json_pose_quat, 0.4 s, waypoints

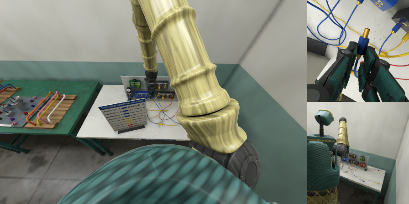R 632 -371 249, 6 -2 -100, -26 -96 0, 14. Base. Head -34 49. Camera 116 -44 872, 54 -36 -76, -56 -83 0
{"arm": {"position": [0.632, -0.371, 0.249], "rotation": [0.006, 0.991, -0.133, 0.031], "gripper": 0.014}, "base": [0.000, 0.000, 0.000], "head": [-0.591, 0.863]}

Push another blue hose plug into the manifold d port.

{"arm": {"position": [0.656, -0.375, 0.113], "rotation": [0.013, 0.952, -0.306, 0.033], "gripper": 0.000}, "head": [-0.589, 0.863]}
